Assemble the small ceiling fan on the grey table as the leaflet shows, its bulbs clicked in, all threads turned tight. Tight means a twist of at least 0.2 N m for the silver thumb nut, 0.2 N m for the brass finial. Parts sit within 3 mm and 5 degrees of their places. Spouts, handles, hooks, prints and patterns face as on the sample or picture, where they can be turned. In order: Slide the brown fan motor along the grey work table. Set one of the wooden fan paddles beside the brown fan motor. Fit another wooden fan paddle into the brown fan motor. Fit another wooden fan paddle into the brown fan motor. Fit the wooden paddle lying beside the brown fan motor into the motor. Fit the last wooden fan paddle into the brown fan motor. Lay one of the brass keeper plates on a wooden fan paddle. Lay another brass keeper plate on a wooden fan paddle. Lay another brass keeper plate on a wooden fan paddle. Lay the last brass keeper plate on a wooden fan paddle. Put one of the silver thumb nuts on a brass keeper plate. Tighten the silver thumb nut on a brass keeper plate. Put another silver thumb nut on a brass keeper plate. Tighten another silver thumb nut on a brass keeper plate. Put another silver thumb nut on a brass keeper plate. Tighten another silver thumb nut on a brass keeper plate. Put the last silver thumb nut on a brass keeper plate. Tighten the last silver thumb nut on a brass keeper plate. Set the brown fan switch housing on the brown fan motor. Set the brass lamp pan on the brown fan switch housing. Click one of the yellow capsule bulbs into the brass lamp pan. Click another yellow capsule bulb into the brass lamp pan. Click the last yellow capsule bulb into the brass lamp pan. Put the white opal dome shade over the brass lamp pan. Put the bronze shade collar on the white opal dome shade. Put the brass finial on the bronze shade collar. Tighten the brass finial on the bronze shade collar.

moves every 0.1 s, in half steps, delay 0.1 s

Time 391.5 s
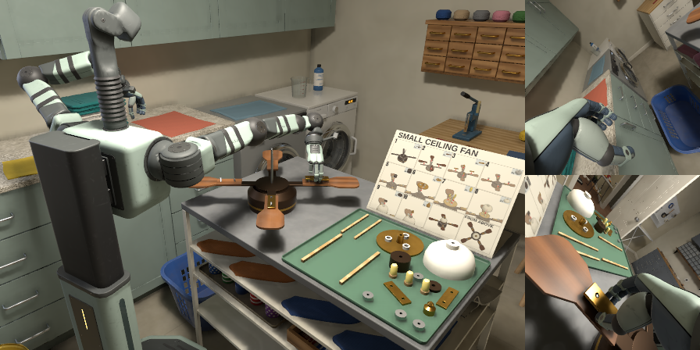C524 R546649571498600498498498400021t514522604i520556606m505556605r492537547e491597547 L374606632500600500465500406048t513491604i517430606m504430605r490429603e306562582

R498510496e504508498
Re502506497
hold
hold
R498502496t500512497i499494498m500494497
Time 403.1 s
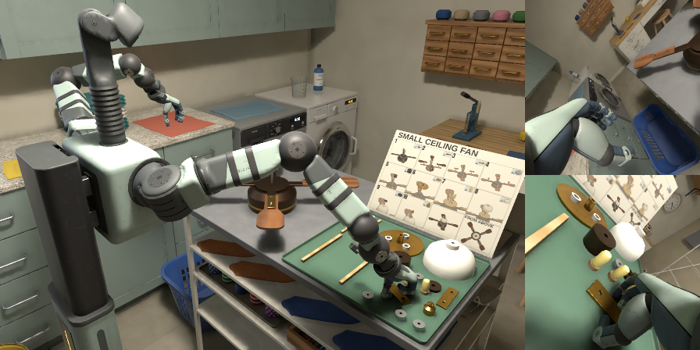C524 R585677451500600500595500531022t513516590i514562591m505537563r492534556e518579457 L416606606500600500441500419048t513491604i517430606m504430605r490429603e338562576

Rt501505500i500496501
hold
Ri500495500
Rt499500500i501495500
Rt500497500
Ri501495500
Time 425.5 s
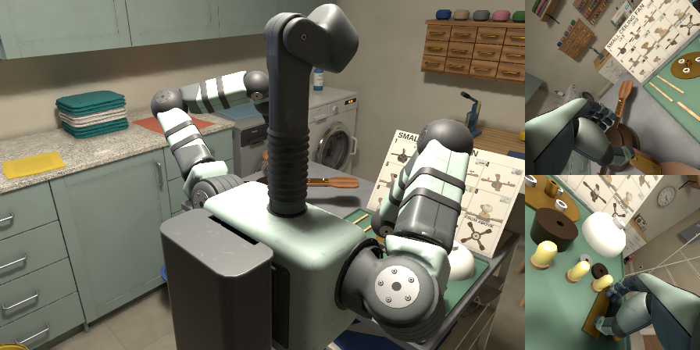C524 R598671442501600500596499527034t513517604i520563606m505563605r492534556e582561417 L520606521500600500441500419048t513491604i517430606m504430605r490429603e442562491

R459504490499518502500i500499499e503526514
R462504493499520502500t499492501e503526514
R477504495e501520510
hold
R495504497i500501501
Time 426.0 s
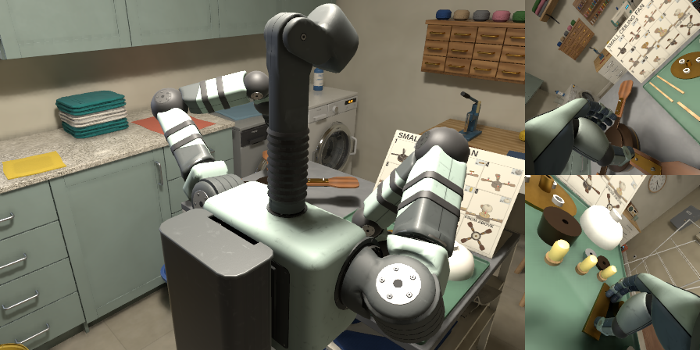C524 R590671441501600500599500513033t512517604i520562605m505563605r492534556e582565420 L520606521500600500441500419048t513491604i517430606m504430605r490429603e442562491

hold
R492504497m500499500
R486504500t501491501
R479502503
R478496505
R483486504t502491500
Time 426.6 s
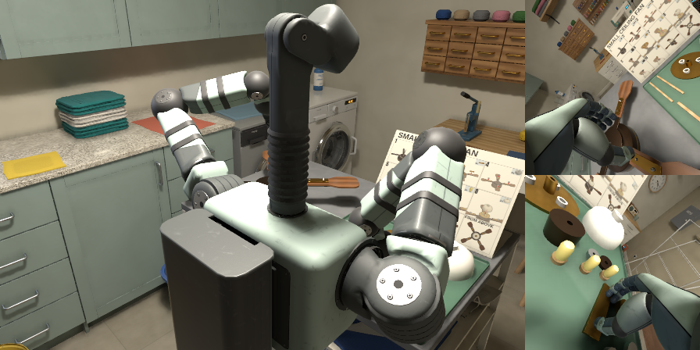C524 R588671442500600499599500514035t511515605i520563606m505562605r492534556e581566421 L520606521500600500441500419048t513491604i517430606m504430605r490429603e442562491

R493468500
R498454496t500504499
R500452496t500507499m500501500
R500458496t500507500
R499474497
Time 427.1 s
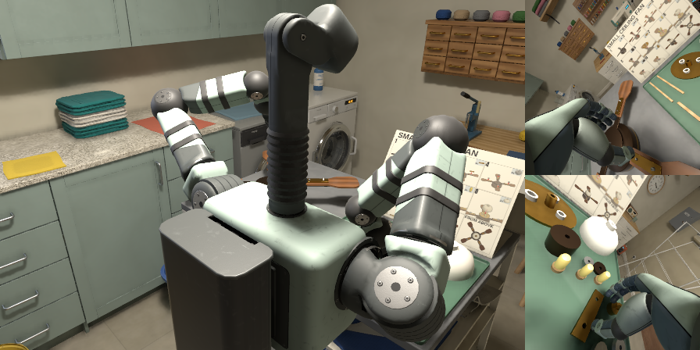C524 R587662442500600500599500514037t513513604i520563606m505562605r492534556e579559417 L520606521500600500441500419048t513491604i517430606m504430605r490429603e442562491

hold
hold
hold
hold
Rt499498500i499504500m500496499
Rt499490501i497512501m499484489
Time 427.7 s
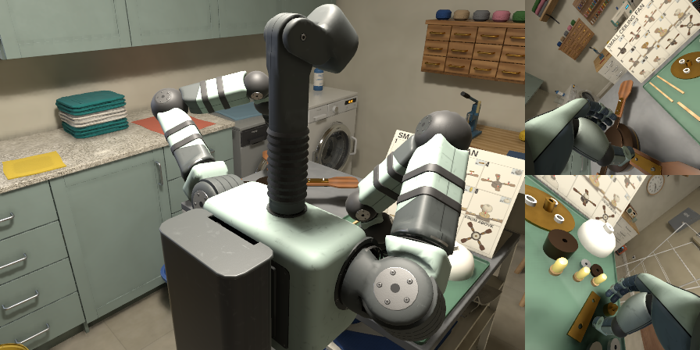C524 R586660442500600499599500514035t513516605i520563606m505563605r492534556e579556415 L520606521500600500441500419048t513491604i517430606m504430605r490429603e442562491

Rt499480500i496519500m499477475
Rt500478499i495518499m500479463
Rt500482497i495515497m501488472
Rm501496482
Rt500496499
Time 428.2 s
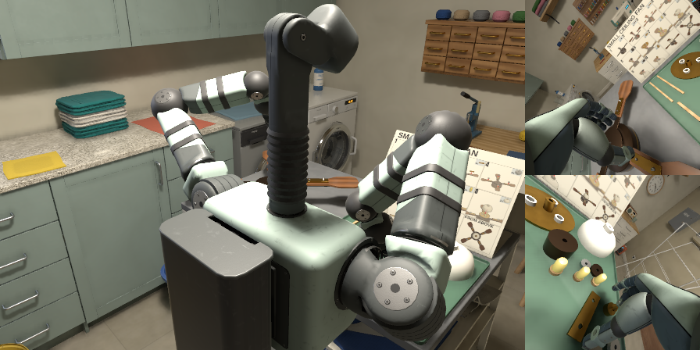C524 R586660442500600499599500514057t512492604i514587605m505537568r492534556e579556415 L520606521500600500441500419048t513491604i517430606m504430605r490429603e442562491

Rm500500496
hold
hold
R499498497502504501500i500497501
R499496497502514501500t501503501i500492501
R501496498500526500500t500507501i500489496
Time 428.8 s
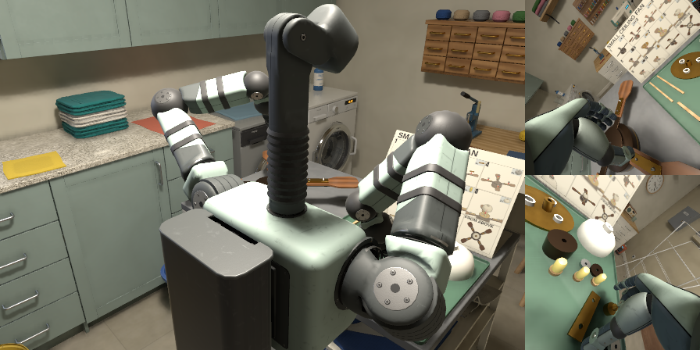C524 R586660442500600500599500511060t512489603i513588604m505536563r492534556e579556415 L520606521500600500441500419048t513491604i517430606m504430605r490429603e442562491

R501496498500534500500t500509499i500488491
R498498499500538500500t500511494i500490488
R498500499500540500500t500511489i500491490
R499502497500540500500t500511488i500490495
R500504496500540500500t500510491i500496498e486510515
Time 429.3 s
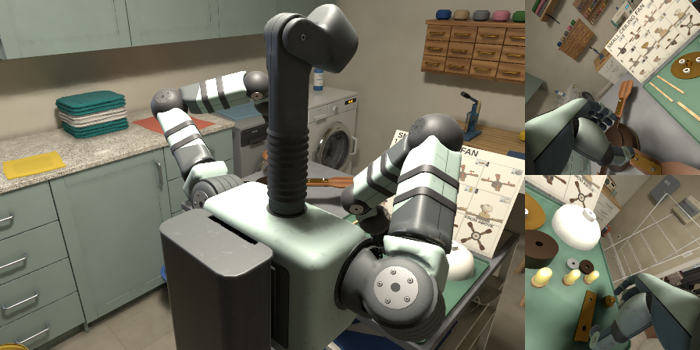C524 R586660443500600500598500479035t513505597i513569592m505536563r492534556e577558418 L520606522500600500441500419048t513491604i517430606m504430605r490429603e442562491

R500504496500538500500t500508496i500497500
R499506497501538498500t500503498i500498499
R499508497500540500500t500503500i500498500
R501506498500540500500t501504499i501496499m500500499r500500499
R501506498500538500500t501500500i500499500m500501500r499500500
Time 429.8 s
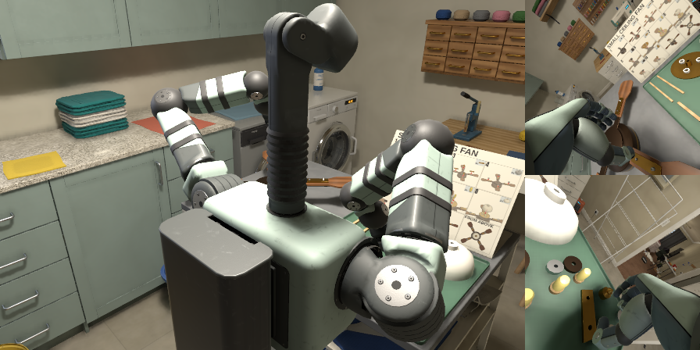C524 R586661442500600500584500445024t513514591i513564591m505536563r492534556e576562421 L519606521500600500441500419048t513491604i517430606m504430605r490429603e442561491

R499506497500538500500t500500499i500498500r499500500e496516510
R500506496500538500500t500499500i500501500r500500501e489510510
R499506497501538498500t500501500
R501506498503540499500m500499500
R499508497502540501500
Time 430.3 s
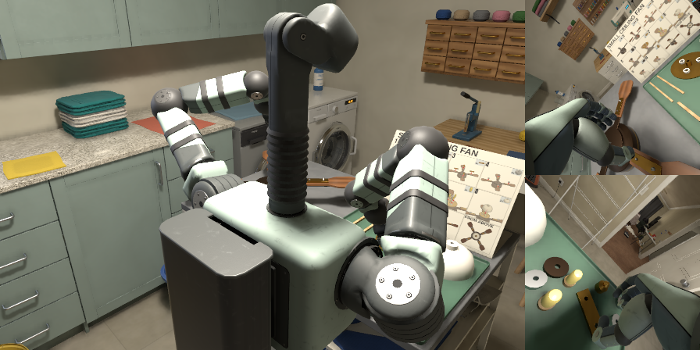C524 R586663443501600500560499420022t513515590i514563591m505537563r492534556e575566424 L519606521500600500441500419048t513491604i517430606m504430605r490429603e442561491

R502506497500538500500
R502506497500538500500e501514506
R499506497500534500500
R498502496500522500500e498506503
hold
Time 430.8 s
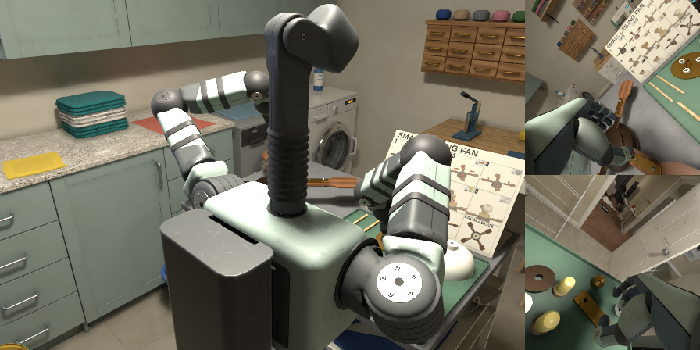C524 R586665443500600499530499405021t514516590i514563591m505536562r492534556e577570425 L520606521500600500441500419048t513491604i517430606m504430605r490429603e442562491

hold
hold
R499518497
R500536496
R499546494
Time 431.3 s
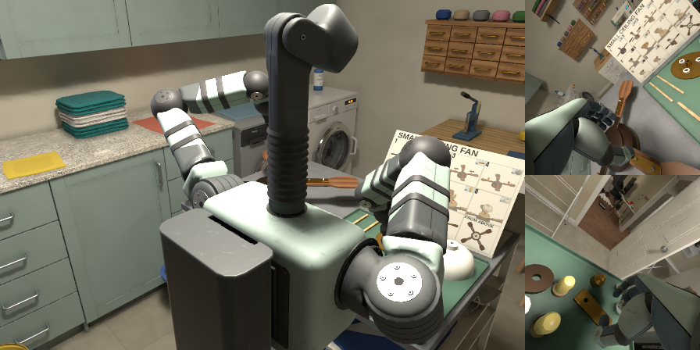C524 R586668442500600499529499404021t514516590i514563591m505536562r492534556e577571425 L520606521500600500441500419048t513491604i517430606m504430605r490429603e442562491

R498544496
R498536496
R499526497
R500514496
hold
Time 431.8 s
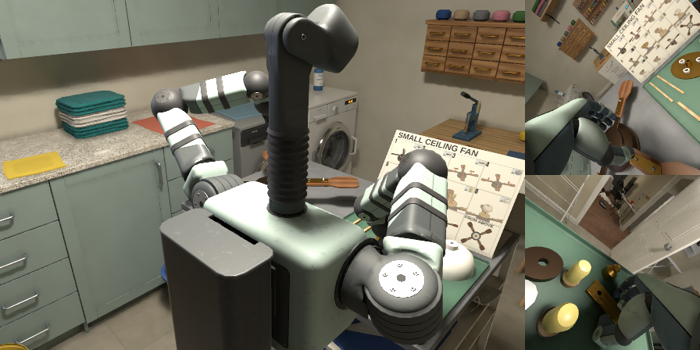C524 R586677442500600499529499404021t514516590i514563591m505536562r492534556e578579428 L520606521500600500441500419048t513491604i517430606m504430605r490429603e442562491

Rt500503500i500497501
Rt500505500i500496501
hold
Ri501496501
R500504500502500501500t500498501i500496501
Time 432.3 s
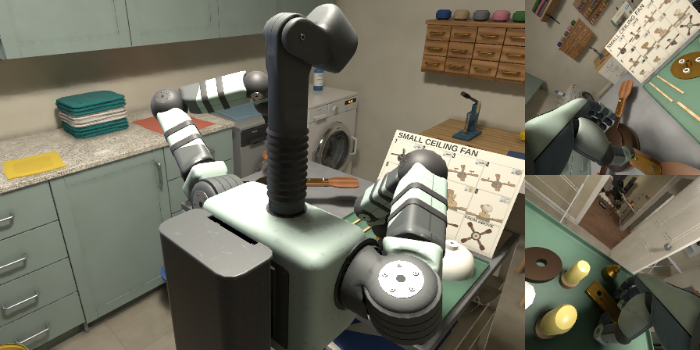C524 R586677442501600499528499404017t514519590i514561591m505536562r492534556e578579428 L520606521500600500441500419048t513491604i517430606m504430605r490429603e442561491

Ri500496501
Rt500497500
Ri500495500
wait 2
Ri500496501
hold
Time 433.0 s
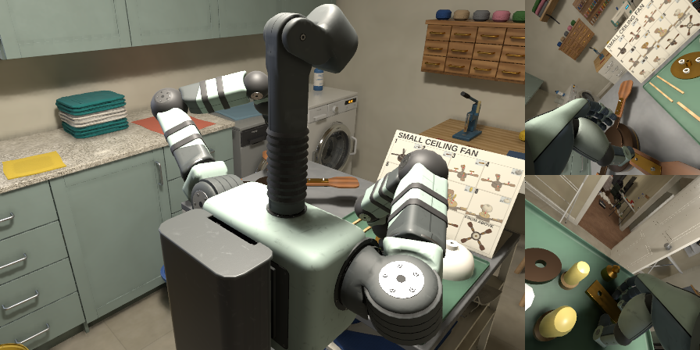C524 R586677442501600499528499404018t513517590i514557591m505536562r492534556e579579428 L520606521500600500441500419048t513491604i517430606m504430605r490429603e442562491

Ri500496501
Ri500495501
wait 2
Ri500495500
hold
Ri500497500
Rt501505499i501496498m500500499r500500499
Rt501510498i502491496m500500497r500500497
Rt501514496i502488494
R499500497m500500497
R499492497t501512496i502486494m500500497r500500498
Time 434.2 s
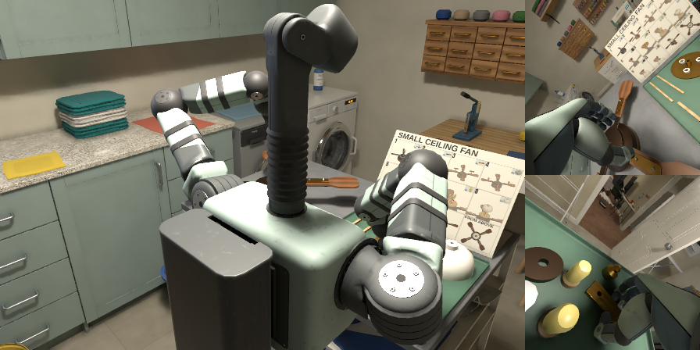C524 R586677442500600500528500404013t514520590i515554591m505536560r492534554e579579428 L519606522500600500441500419048t513491604i517430606m504430605r490429603e442562491

R499490497r500500498
R499490497t501512495m500500497r500500498
hold
Rm500500497r500500498
hold
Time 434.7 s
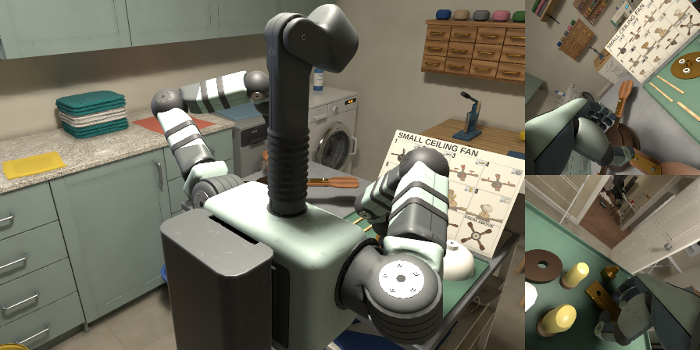C524 R586675442500600500529500404012t514521591i514555592m505536556r492534551e579578427 L520606521500600500441500419048t513491604i517430606m504430605r490429603e442562491

R500492496
R500480496m500501499r500501498
R503456495500496500500
R509430494500490500500
R532422487500486500500
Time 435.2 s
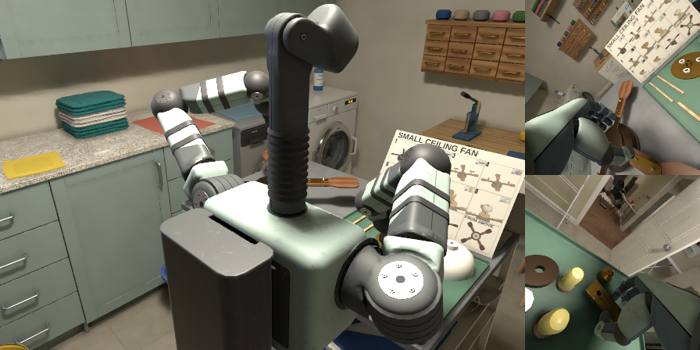C524 R586671442500600500530500404013t515521591i514555592m505537554r492535548e578574426 L520606522500600500441500419048t513491604i517430606m504430605r490429603e442562491

R565436475500484500500m500501499r500501499
R591452468500482500500
R602460465500482500500
R602462465500484500500
R602462465501484498500
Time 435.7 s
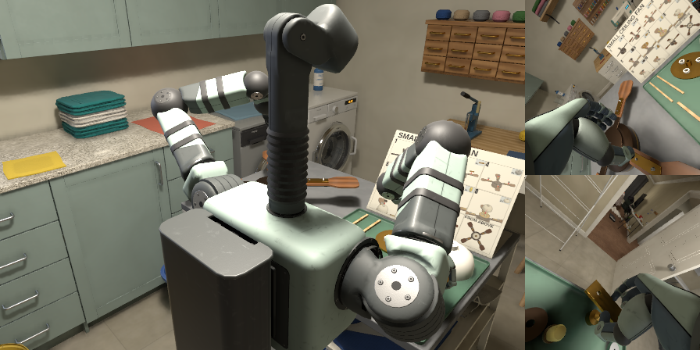C524 R604656437500600500543500410013t515521591i514555592m505538553r492536547e582561417 L520606521500600500441500419048t513491604i517430606m504430605r490429603e442561491

R600462466501484498500
R600462466501484498500
R601462467500482500500
R602462465500482500500
R602462465501484498500
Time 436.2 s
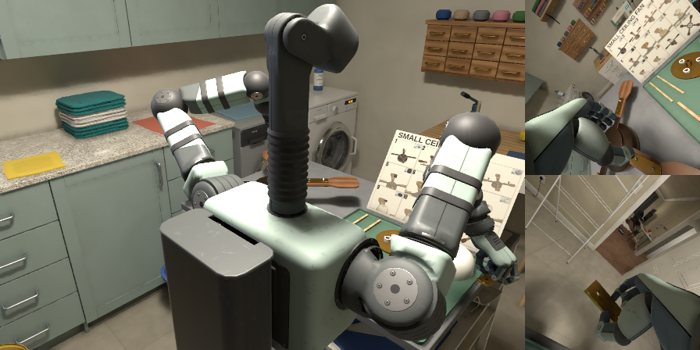C524 R631646429500600500556500417013t515521591i514555592m505538553r492536547e588555408 L520606521500600500441500419048t513491604i517430606m504430605r490429603e442562491

R601462464501484498500
R595462465501484498500
R583468470501486498500
R561476479501490498500
R528490489500494500500t499512494
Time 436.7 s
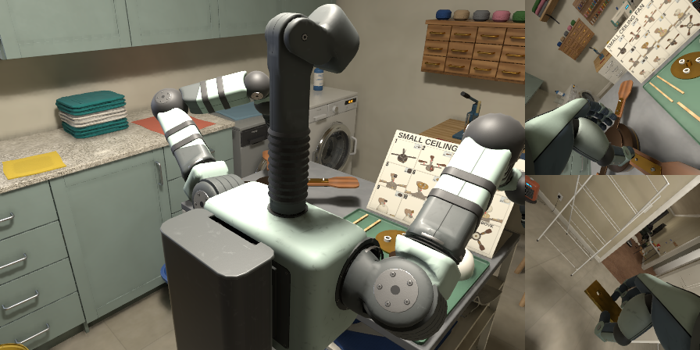C524 R657637421500600501567501426013t515521591i514555592m505538553r492536547e594554402 L520606521500600500441500419048t513491604i517430606m504430605r490429603e441562491

hold
hold
R497498498
hold
hold
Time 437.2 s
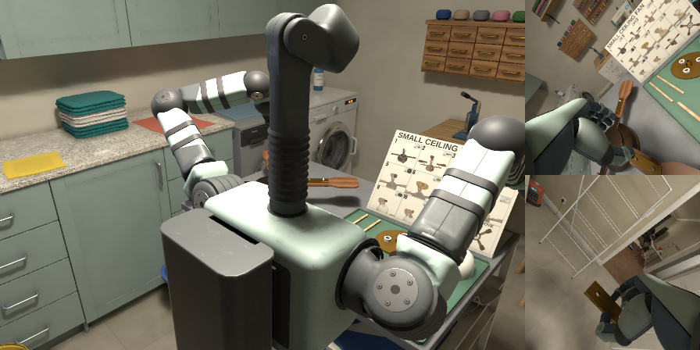C524 R660636420500600501569501428013t513521591i514555592m505538553r492536547e595555401 L520606521500600500441500419048t513491604i517430606m504430605r490429603e441562491

R497500498
hold
hold
hold
B501502502
B503507507
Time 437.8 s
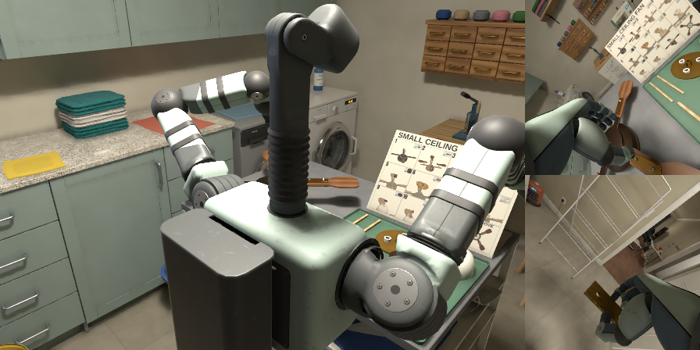C524 R660636420500600501569501428013t513521591i514555592m505538553r492536547e595554401 L520606521500600500441500419048t513491604i517430606m504430605r490429603e441562491

B506515514
B509523522
B512530530
B515537537
R494496501 B517544542
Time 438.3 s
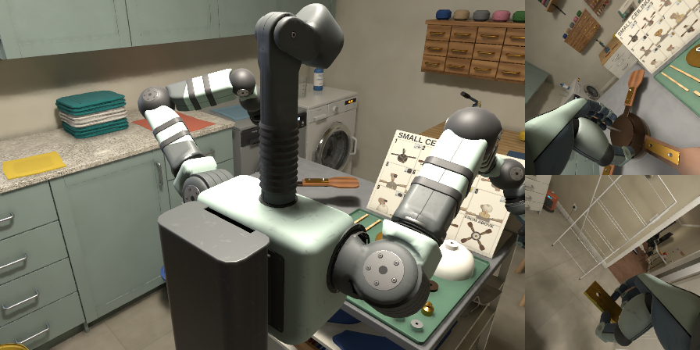C524 R653636442500600501575501433013t513521591i514555592m505538553r492536547e590555416 L505606533500600500447500415048t513491604i517430606m504430605r490429603e432562496

B519550548
B521555553
B522559558
B523562560
B524566564
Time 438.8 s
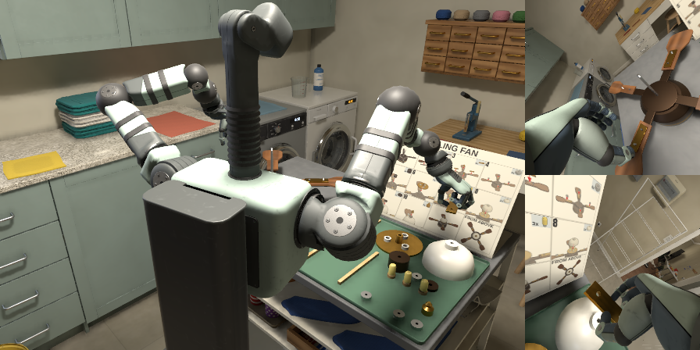C524 R627636497500600501586501449013t513521591i514555592m505538553r492536547e571554457 L465606558500600500464500407048t513491604i517430606m504430605r490429603e401562508

B524567565
B524568566
B524567565
B524566564
B523563561
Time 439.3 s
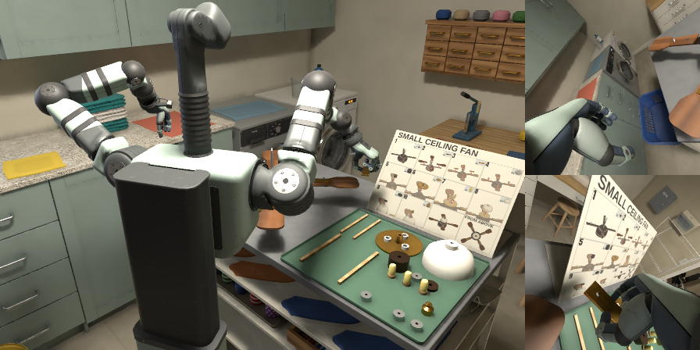C524 R579636557500600501596501470013t513521591i514555592m505538553r492536547e536554504 L407606578500600500487500401048t513491604i517430606m504430605r490429603e358562514

B522560558
B521555554
B519550549
B517544543
B514537537
